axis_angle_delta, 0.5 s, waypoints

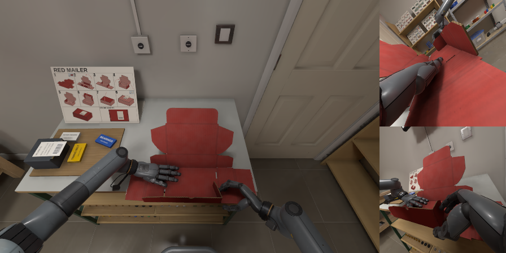R 334 -135 841, 1 85 -53, 98 10 19, 46, tips 17 15 124, 26 77 125, 6 79 124, -15 79 121. L 433 141 759, 1 -32 -95, 0 95 -32, 28, tips 58 -103 74, 33 -143 97, 6 -153 101, -22 -145 97. Base. Head 0 50. Camera 125 -1 1516, 65 0 -76, 0 -100 0

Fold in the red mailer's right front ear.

right position: 0.4 3.6 0.6; rotation: 0.00 0.84 -0.54 11.2; gripper: 1.1; thumb: 0.2 2.4 -0.4; index: -0.1 -1.5 -0.3; middle: 0.0 -0.8 -0.2; ring: 0.0 -0.8 0.0
left position: -0.3 0.5 -1.4; rotation: 0.98 0.21 -0.02 4.5; gripper: 1.3; thumb: 0.0 0.0 0.0; index: -0.1 0.3 0.2; middle: 0.0 2.3 1.8; ring: 0.0 0.1 0.1
head: -0.1 -0.1
